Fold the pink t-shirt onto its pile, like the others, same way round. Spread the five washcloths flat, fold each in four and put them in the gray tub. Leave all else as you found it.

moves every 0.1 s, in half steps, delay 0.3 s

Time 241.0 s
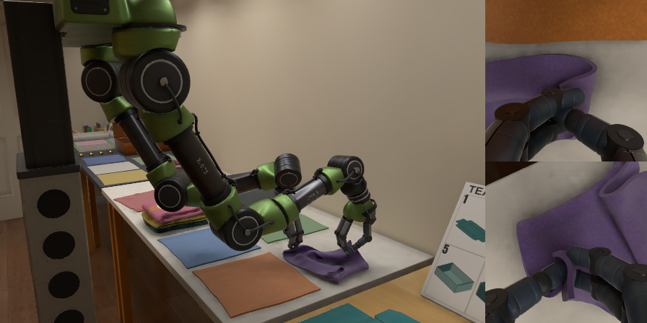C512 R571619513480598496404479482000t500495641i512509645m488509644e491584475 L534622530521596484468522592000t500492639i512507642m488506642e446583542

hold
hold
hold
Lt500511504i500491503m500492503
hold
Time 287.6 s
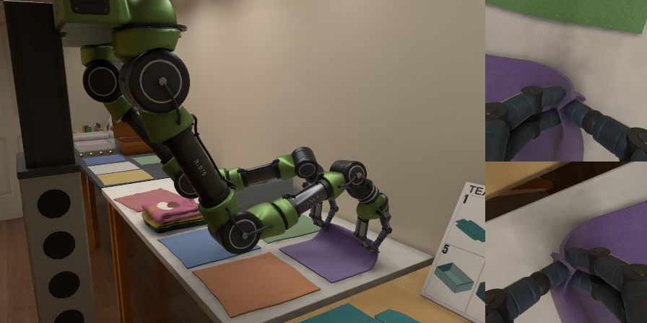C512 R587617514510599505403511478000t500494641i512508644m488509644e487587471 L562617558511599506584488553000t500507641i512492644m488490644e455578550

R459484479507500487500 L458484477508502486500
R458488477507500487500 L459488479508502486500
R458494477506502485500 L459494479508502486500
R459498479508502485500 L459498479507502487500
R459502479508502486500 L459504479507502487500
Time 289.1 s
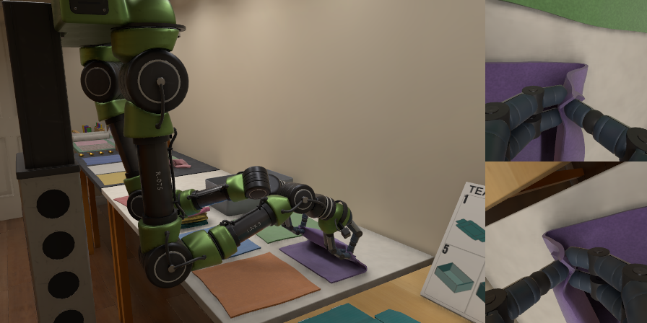C512 R566618502540589521411543485000t500493641i512507644m488509644e449595453 L541618547540589521577454545000t500507641i512492644m488491644e422592547

hold
L498504501501500497500
hold
hold
hold
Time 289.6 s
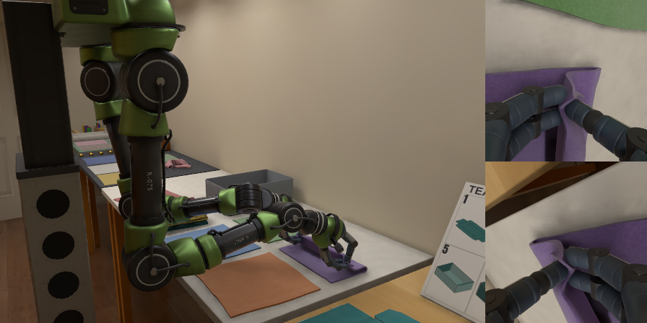C512 R564623501547585524415551488000t500493641i512507644m488508644e444594451 L540623546547585524574447542000t500507641i512492644m488491644e418593548

R492500498497500506500 L492500498497500506500
R486504492493500513500 L486504496493500513500
R483506489490500519500 L483506493490500519500
R480506488490500519500t500522487 L483506493490500519500
R484504491491500516500t500520488i500483492m500481491 L485504494491500516500
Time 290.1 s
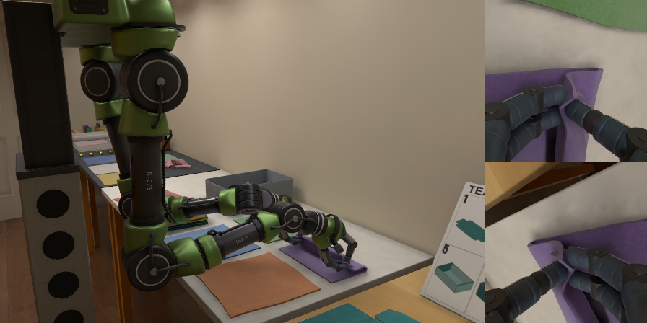C512 R563624500544587523413548487000t500493641i512507644m488508644e444594451 L539624546544587523575450543000t500507641i512492644m488491644e418593548

R488500495493500513500t500520489i500484492m500482492 L488502495493500513500t500480489i500517492m500518492
R492498498494500510500t500514493i500489495m500487494 L492500498496500509500t500485492i500513494m500514494
R495498498496500509500t500501500i500499500m500498499 L493498499496500509500t500487494i500511495m500512495
R494500497495500507500t500491503i500507502m500506501 L495498498495500507500t500492497i500507497m500508497
R494500497497500506500t500488504i500510502m500509502 L495498498495500507500t500503502i500497501m500499500
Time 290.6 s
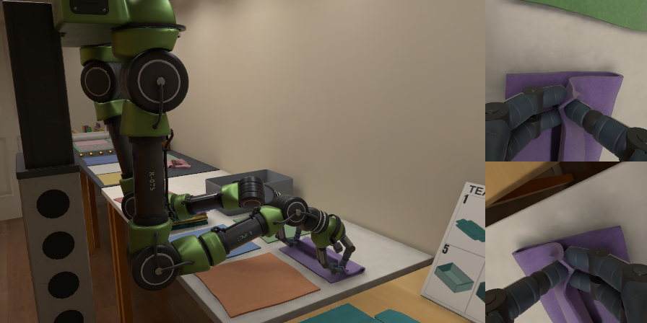C512 R560625498534592517408537485000t500493642i512508644m488509645e447595452 L536625544534592518581462545000t500507641i512492644m488491645e420593547

R494500497497500506500t500486504i500511502m500510502 L494500497497500506500t500511504i500491502m500493502
R492498498496500509500t500492502i500507501m500506501 L492500498498500508500t500512504i500491502m500492502
R489498497496500509500t500496500i500504500m500504500 L489500497496500509500t500514502i500490501m500490501
R486498496494500510500t500497500i500503500m500503500 L485500494494500510500t500506501i500495501m500495500
R485500494494500510500i500503500m500503500 L485498492494500510500t500504500i500495500m500495500
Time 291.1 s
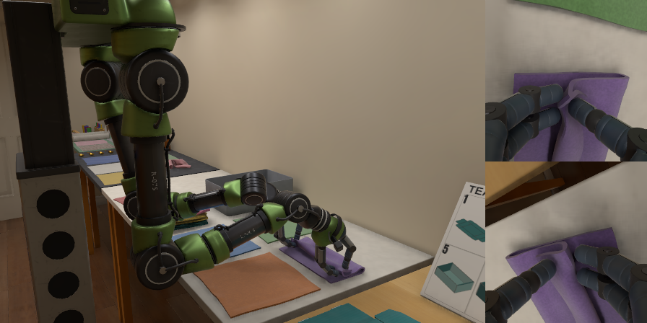C512 R559625498529595515406531484022t500480646i512518647m488518647e449595453 L535625544529595515583468546013t500515645i512485646m488485646e422592547

R485500492494500510500 L484498491494500510500
R479500491496500509500t500499500 L481498490m500498500
R475498488 L475500488497500506500
R472498486497500504500 L472500486
R470498487497500504500 L470498487498500505500
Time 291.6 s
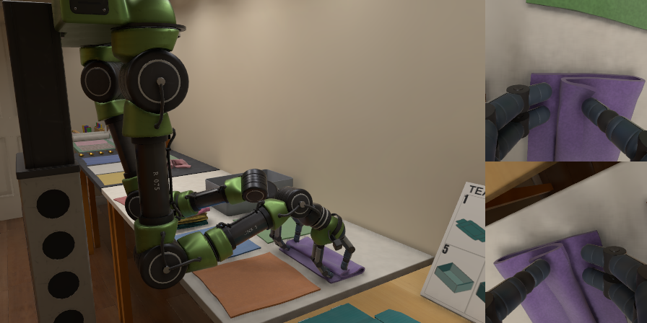C512 R556626496522597511404523483028t500477646i512522647m488522647e450595454 L532626542522597511585476548027t500523646i512478646m488478647e423592547

R470498487497500504500 L470498487498500505500
R472498486498500505500 L470498487
R472498486498500505500 L469500485497500504500
R472498486 L471500484497500504500
R470498487497500504500 L470498487497500504500
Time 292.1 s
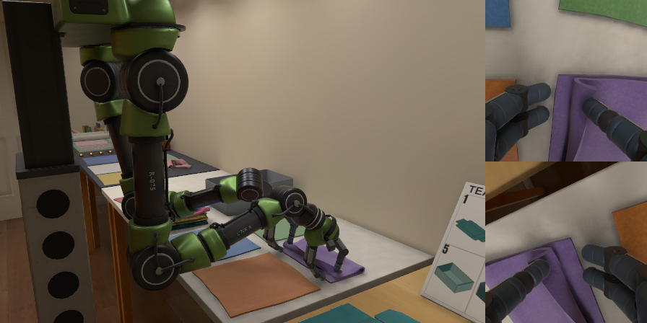C512 R550625493519598509404520482028t500477646i512522647m488522647e446595452 L526626539518598510585479548028t500523646i512478646m488478647e420593547

R472496486497500504500t500498500i500502500m500502500 L473496488497500504500t500502500i500498500m500498500
R481478490497502504500 L479476491497500504500
R488456495499506503500t500497500i500503500m500503500 L488456495t500504500i500496500m500496500
R495440498501508502500i500503500m500503500 L496440497
R497436499503508501500 L497438499
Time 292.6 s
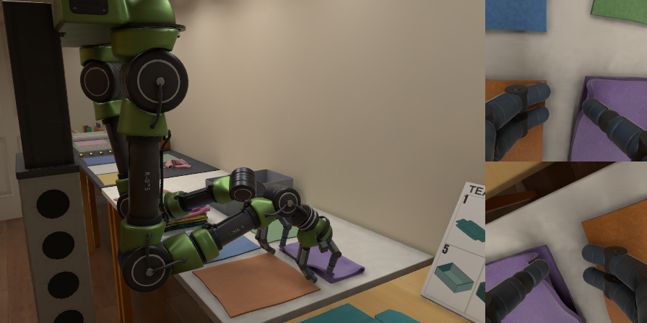C512 R545625490516598508403517482031t500475646i512523647m488523647e442594450 L521625536516598508586482548030t500524646i512477646m488477647e417593548

R498454501 L498454501
R498474501
L498492501
hold
hold
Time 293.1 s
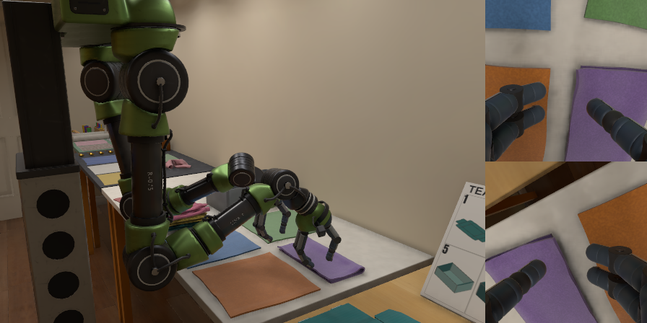C512 R544614490515598508402516487035t500473646i512526647m488526647e445594451 L520614536515599508586483548036t500527646i512474647m488474647e419593547

R506498506499514503500t500499500i500501500m500501500 L498486522500498500500
R513496511500528504500t500498500m500502500 L498474547500496500500
R519496515503538505500 L499466564
R520496516503540505500t500498500i500502500 L500464571499496498500
R520496516503540505500 L497464570499496498500
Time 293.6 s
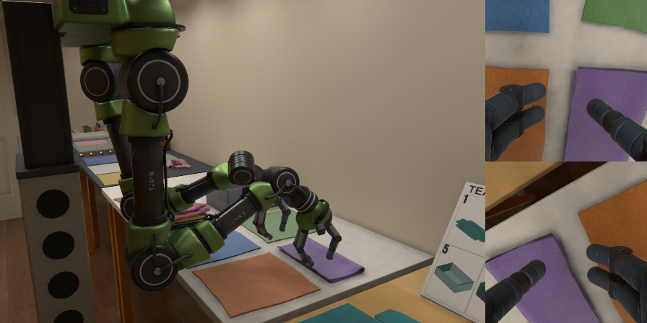C512 R545614491514599507401515493037t500473646i512527647m488527647e447595452 L520613539515599508585483549036t500527646i512474647m488474647e420593547

R520494516501540506500t500498500i500502500m500501500 L497464570499494498500
R520494516501540506500 L496464568
R520494516503540505500i500502500m500502500 L499464569500494500500
R520496516504540507500 L499464569
R518496515504540507500 L498464572500494500500
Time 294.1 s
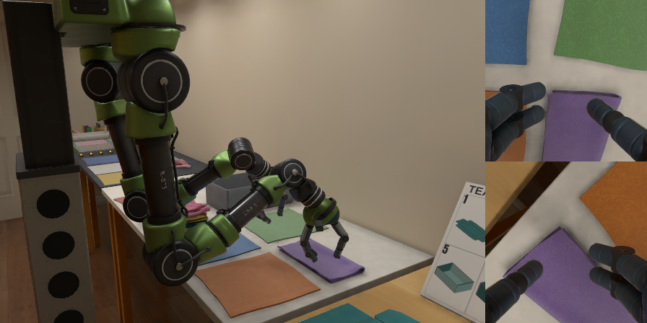C512 R550613494512599505403510523041t500470646i512529647m488528647e457595457 L520605554516599507584483552036t500527646i512474647m488474647e421593550

R518502515501542506500 L493468579500494500500
R518508515499542507500 L489472588499490498500
R518514515498540505500 L485474594499490498500
R518516515498540508500 L486476596499488498500
R517516514498540508500 L486474599499488498500
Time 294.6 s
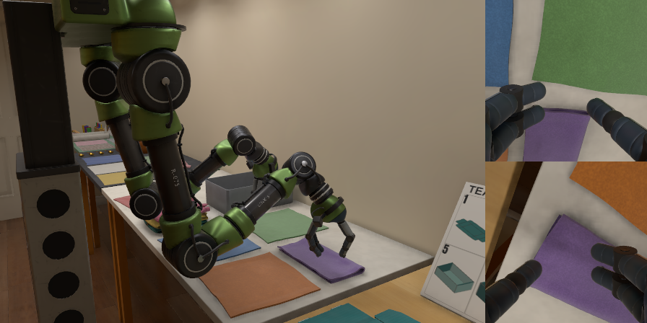C512 R554614498508600504415505552043t500470646i512530647m488530647e467593463 L520598570515599507581483556036t500527646i512474647m488474647e424592553

R518514515499540507500 L486476599500488500500
R518516515498540505500 L486476599500488500500
R518516515498540505500 L486476596500488500500
R517516514498540508500 L486474596499488498500
R516516512499538507500 L486476596499488498500
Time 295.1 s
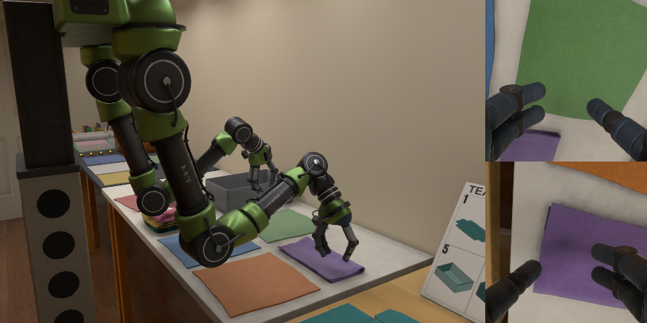C512 R558617501504600501433501575043t500470646i512530647m488530647e476591470 L517593592515599508576483563036t500527646i512474647m488474647e427591559

R511518508498528505500 L485480590499490498500
R505522504 L482484580500490500500
R500524500 L481486574500490500500
R497524499 L480488572499490498500
R497524499 L480488572499490498500
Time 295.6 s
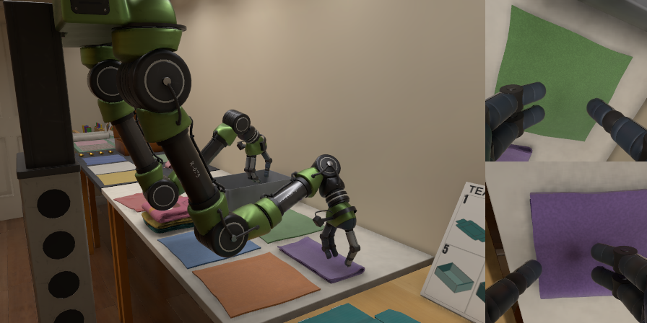C512 R562622503499600500453500588043t500470646i512530647m488530647e483588474 L514589612515599508570484569036t500527646i512474647m488474647e431589566

R499524498 L483490569499492498500
R500520500 L487492551500494500500
R499516498 L490496528
R497512499 L493496513
R497510499
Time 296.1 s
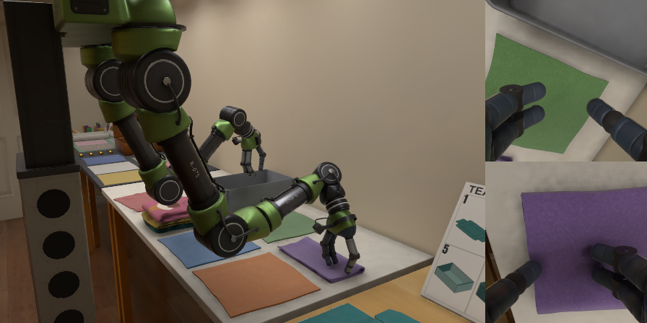C512 R562627503499600499453500588043t500470646i512530647m488530647e482588474 L511587626515599507566484574036t500527646i512474647m488474647e433587572

R499510498t500499500 L496498502
R499508498t500499499
Rm500501500
hold
hold
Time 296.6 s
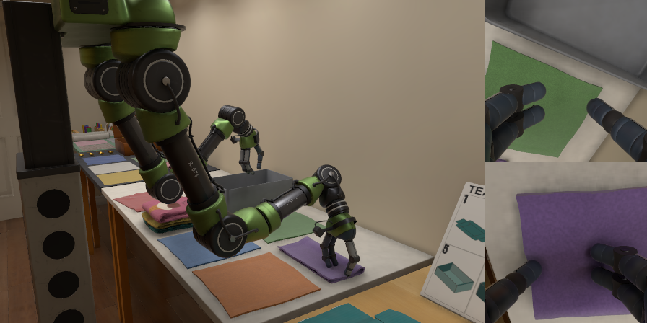C512 R561628504500600500453500588043t500469645i512530647m488529647e482588474 L510587628515599508565484574036t500527646i512474647m488474647e433587573

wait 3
Rt500499501 L501498497
hold
hold
Rm500501501
hold
Rm500502501
hold
R497508499t500503500i500497500m500498500
R496508502t500511497i500491498m500492498
Rt500521493i500483496m500483496
R495506503t500531487i500476492m500475492
R495504503t500526488i500478493m500477493
R495502503t500514495i500486496m500486496
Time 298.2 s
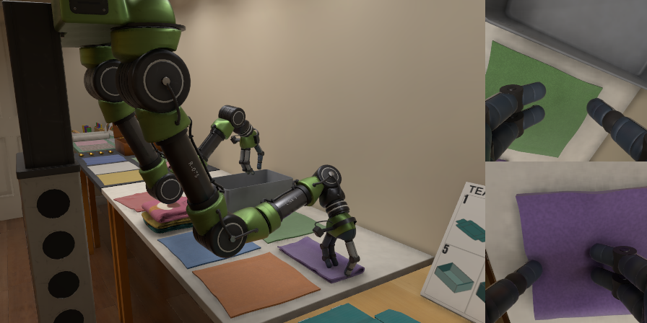C512 R561628504499600500453500588034t500475644i512526646m488526646e482588474 L510587628515599508565484574036t500527646i512474647m488474647e433587573

R496500505t500506499i500492499m500492499
R496500505t500502502i500497501m500497501
R494502506t500501502i500498501m500498501 L499500498
R494502506t500500502i500499501m500499501
Rt500504500i500496500m500496500
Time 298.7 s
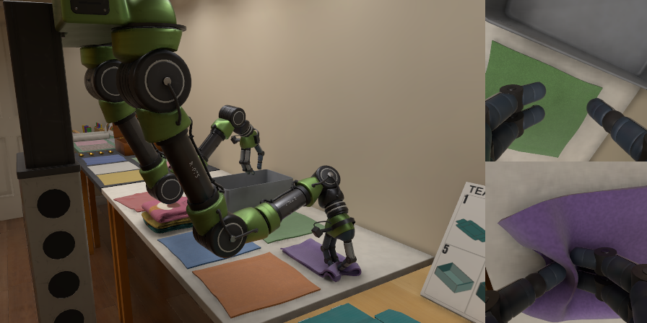C512 R561629505499600500453500588004t500491640i512512643m488511643e482588474 L510587628515599508565484574036t500527646i512474647m488474647e433587573

R496504505t500503500i500497500m500498500
R496504505t500509497i500493498m500493498
R494504506
R494504506t500516492i500487495m500487495
R494504506t500519490i500485494m500485494
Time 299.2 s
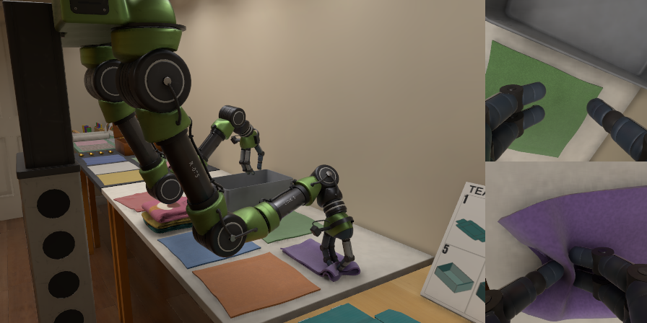C512 R560628506500600500453500588004t500489643i512511645m488510644e482588474 L510587628515599508565484574036t500527646i512474647m488474647e433587573

R494504506t500524486i500482491m500482491
R494504506t500525486i500481491m500482491
Rm500482491
hold
hold
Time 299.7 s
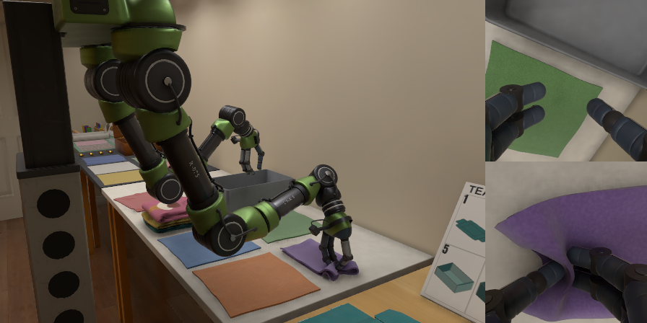C512 R560629507500600500453500588001t500490642i512509644m488508644e481588475 L510587628515599508565484574036t500527646i512474647m488474647e433587573

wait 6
L499496498
Re500494500 L499492498e501492502
R496506502e497486499 L499484498e501484502
Re496476497 L499474498e500474500
Rt500524486e496468497 L497466499e500466500
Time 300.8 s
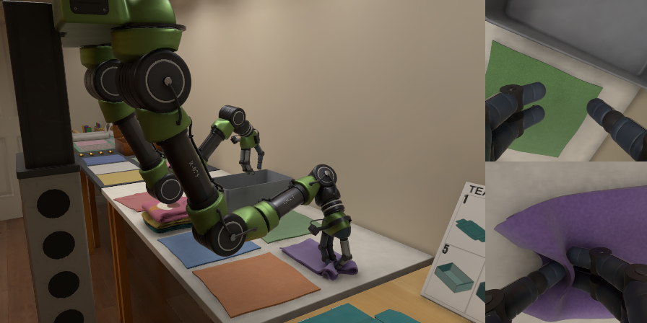C512 R559629508500600500453500588001t500491642i512509644m488508644e481588475 L510586628515599508565484574036t500527646i512474647m488474647e433587573

R497506499e496462497 L497460499e500460500
Re496458497 L497456499e500454500
Re496454497 L499452498e500452500
Re496452497 L499450498e501450502
Re499450498 L499450498e501450502
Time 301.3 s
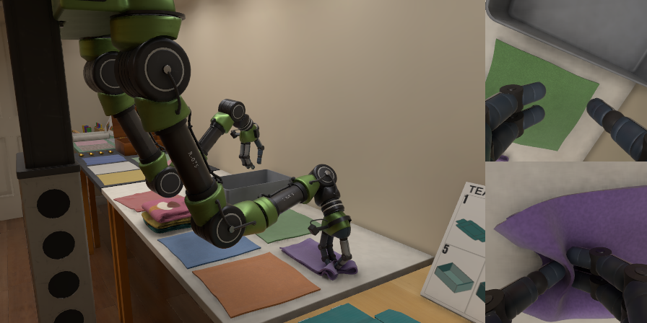C512 R559629508500600499453500588001t500491642i512509644m488508644e481581474 L510579628515599508565484574036t500527646i512474647m488474647e433580573

R497504499e500452500 L500452500e500450500
Re500454500 L500454500e500454500
Re500460500 L499460498e500460500
Re501468502 L499468498e500468500
L499476498e500476500
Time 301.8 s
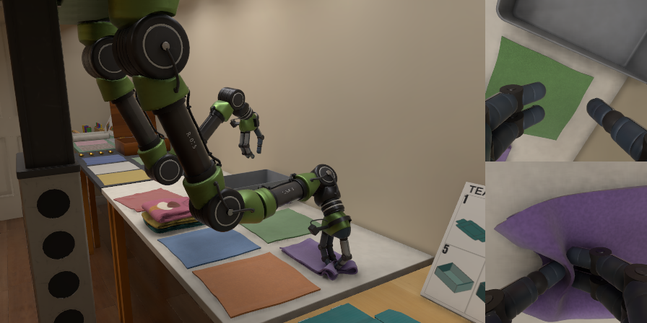C512 R559629508499600499453500588001t500491642i512509644m488508644e480571474 L510569628515599508565484574036t500527646i512474647m488474647e433569573

R497502499 L499484498
hold
hold
hold
hold
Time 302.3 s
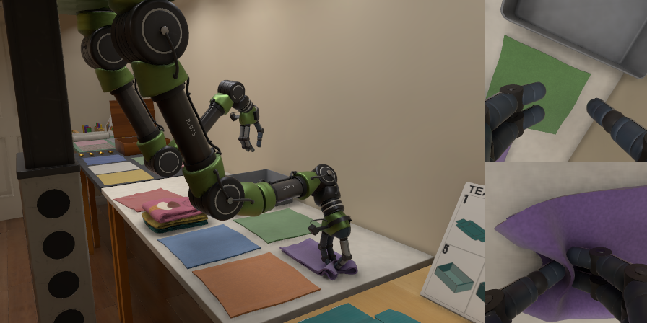C512 R559629508500600500453500588001t500491642i512509644m488508644e481566474 L510564628515599508565484574036t500527646i512474647m488474647e433564573

R496490500
R495476503
R495464507499500498500
R494458510495500496500m500481491
R490456515492500493500
R487458518491500491500
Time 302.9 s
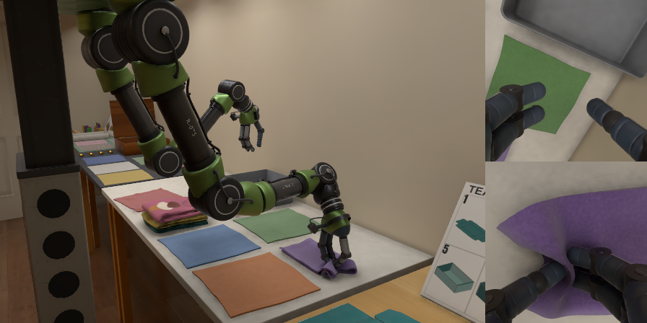C512 R559626509500600499453500588000t500491642i512509644m488508644e480566474 L510564628515599508565484574036t500527646i512474647m488474647e433565573

R486460524488502491500i500481491
R485462526488502491500
R482466530488500491500t500524485
R481470531489500492500
R480474534489500492500
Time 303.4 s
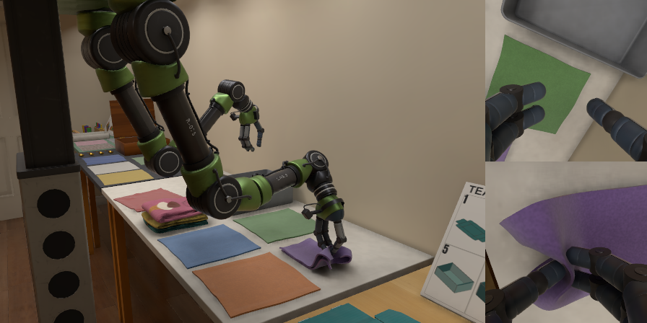C512 R557617513506600492454509588000t500491642i512508644m488508644e479566477 L510564628515599508565484574036t500527646i512474647m488474647e433564573

R481478536489500492500
R479482537489500492500
R479486537491502491500
R477492537491502491500
R479496537488500491500
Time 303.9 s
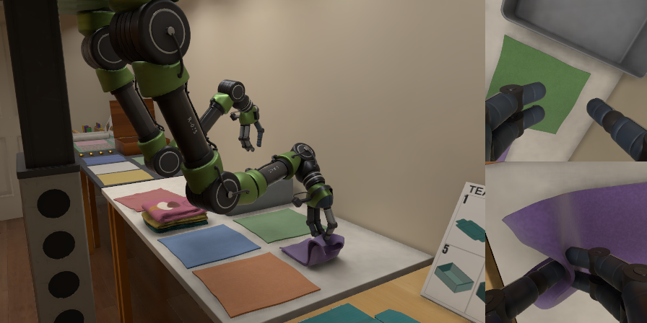C512 R553612520512598484455520587000t500491642i512508644m488508644e478565482 L510564628515599508565484574036t500527646i512474647m488474647e433564573

R478502535489500492500
R480506534489500492500i500482491
R481512531489500492500
R484516529488500491500
R485520526490502490500
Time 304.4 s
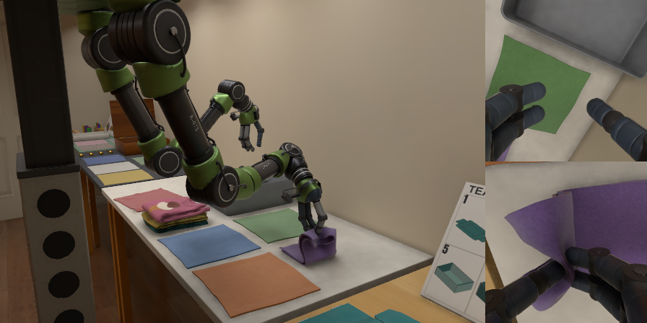C512 R549611528518595476457529585000t500491642i512508644m488507644e478563488 L510564628515599508565484574036t500527646i512474647m488474647e433564573

R485524522490502490500
R487528518491500491500
R490532515489500492500
R494534510489500492500
R494532506491500491500
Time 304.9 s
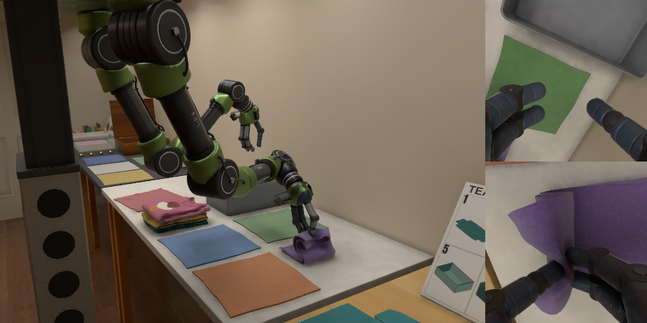C512 R546616534524592468460539583000t500491642i512507644m488507644e478560494 L510564628515599508565484574036t500527646i512474647m488474647e433564573

R496524502494500494500
Rt500525485
hold
hold
R498498496500500500500
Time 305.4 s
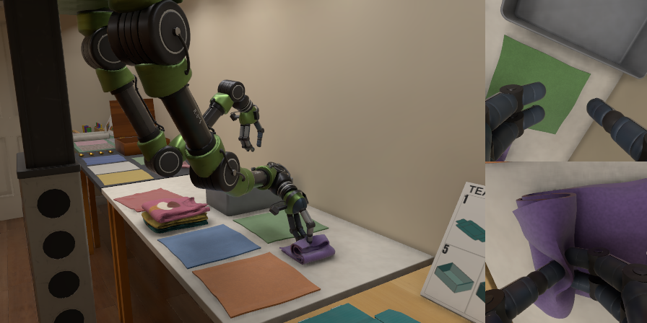C512 R545622535529588462462546580000t500491642i512507644m488507644e479557499 L510564628515599508565484574036t500527646i512474647m488474647e433564573

hold
R496500502501500502500
R495502507504500503500
R492502511507500505500
R492502514510500506500
R492504514510498506500
R492504514508498507500
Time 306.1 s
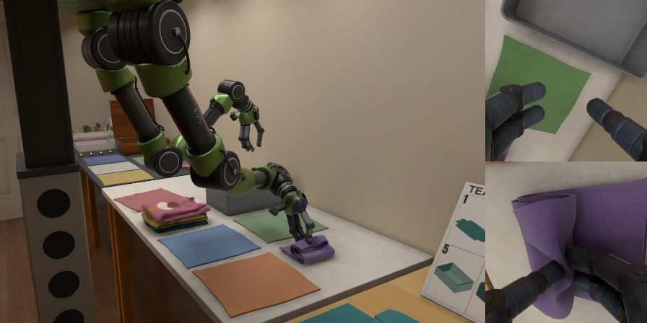C512 R544623536527589464462544581000t500491642i512507644m488507644e479557499 L510564628515599508565484574036t500527646i512474647m488474647e433564573

R491504512508498507500t500524486m500483491
R493500508508500507500t500523487i500484492m500483492
R496500505507500505500t500520489i500485493m500485493
R496500502507500505500t500511496i500493498m500493498
R496500502507500505500t500497502i500505502m500505502
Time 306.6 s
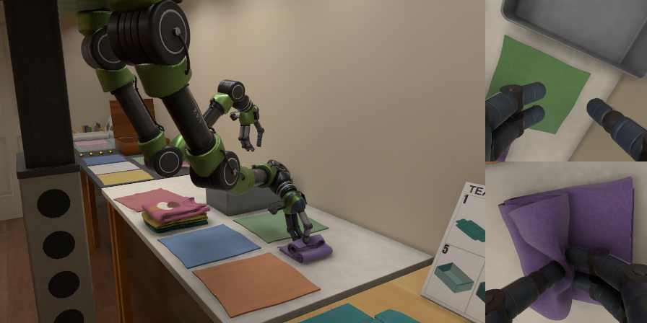C512 R542624540523593470459537583000t500491642i512507644m488507644e479557499 L510564628515599508565484574036t500527646i512474647m488474647e433564573

R496500502t500492503i500508502m500508502
R496498502505500504500t500488503i500512502m500512502
R496500502505500504500t500488502i500511501m500510501
R496500505507500505500i500507500
R495500507508498507500t500497500i500503500m500503500
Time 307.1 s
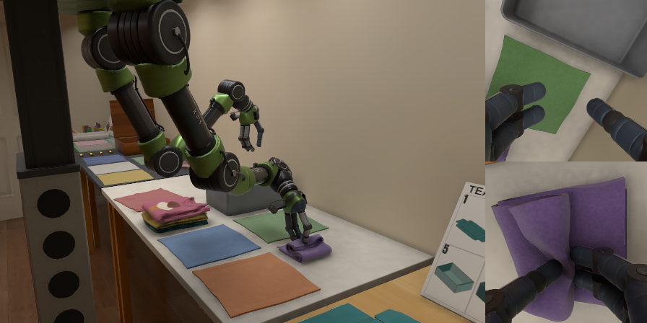C512 R542624541520595474458532585013t500484645i512515646m488515646e479557498 L510564628515599508565484574036t500527646i512474647m488474647e433564573

R492500511509498509500t500498500i500502500m500503500
R492500511509498509500
R490500515508500507500
R487500518507500505500
R484500525506500503500t500500499
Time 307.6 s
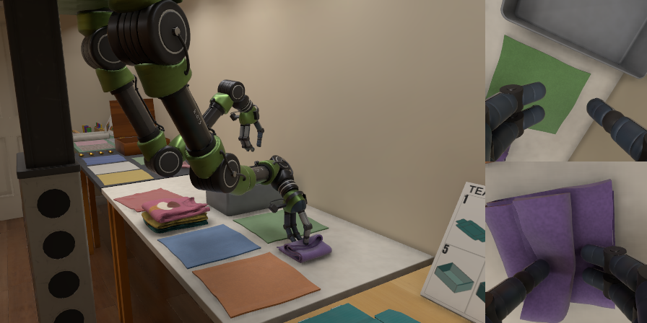C512 R541624543515597480456525586029t500476646i512522647m488522647e479558497 L510564628515599508565484574036t500527646i512474647m488474647e433564573

R483500527506500503500
R483498527505500502500
R485498526506500503500
R485498526
R485498526506500503500
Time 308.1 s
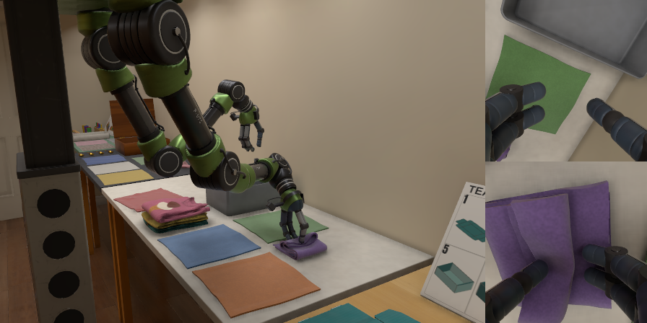C512 R538625548512598484455520587030t500476645i512523647m488523647e479557500 L510564628515599508565484574036t500527646i512474647m488474647e433564573

R483498527506500503500
R483498527506500503500
R485490522507492501500t500499500i500502500m500501500
R487474509511480499500
R489458497514468497500t500498501i500502500m500502500
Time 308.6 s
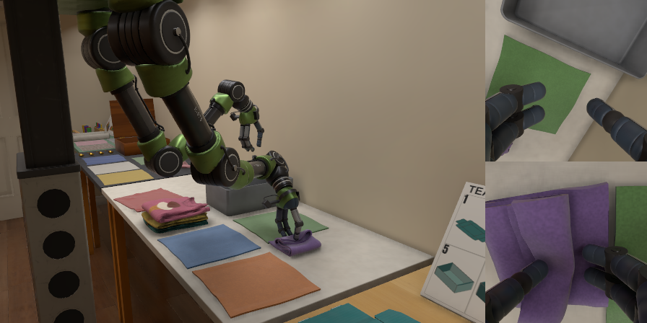C512 R534624555510599488454515588030t500475645i512523647m488523647e479555503 L510564628515599508565484574036t500527646i512474647m488474647e433564573

R490448490515462494500 L498498496
R491446487517460493500t500498500i500502500m500502500
R491446487517460493500
R493456490513468495500
R496474493507480496500
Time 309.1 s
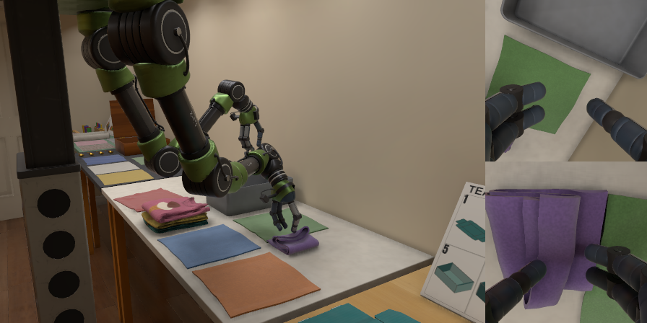C512 R532616556514599500437509577035t500473646i512525647m488525647e473562493 L510564628515599508565484574036t500527646i512474647m488474647e433565573

R498488496
hold
R499498498
hold
hold
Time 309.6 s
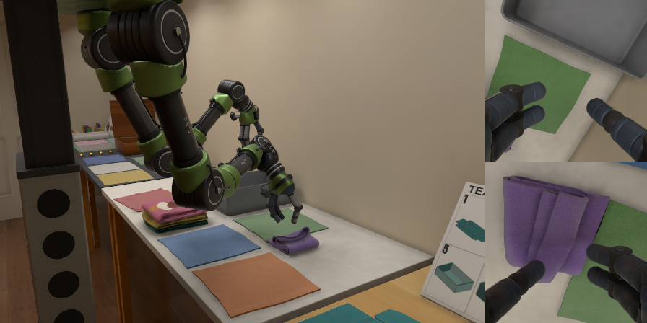C512 R532611555515598508426506567036t500473645i512526647m488526647e469565486 L510564628515599508565484574036t500527646i512474647m488474647e433564573

hold
hold
R500500496
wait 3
R506500490507504508500t500502500i500498500m500498500
R514504483513510516500t500505499i500495499m500495499
R520508478516512521500t500503500i500496500
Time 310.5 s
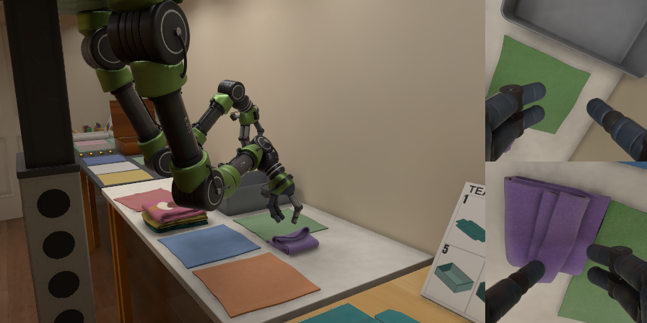C512 R532611555515598508427506568036t500473645i512526647m488526647e469565486 L510564628515599508565484574036t500527646i512474647m488474647e433565573

R522508474517514523500t500505499i500496499m500495499
R522508474517514523500t500514496i500489497m500488497
R521508475519514522500t500504500i500496500m500496500
R522508477519514522500t500502501i500497501m500497501
R522508477517514523500t500499501i500501501m500501501
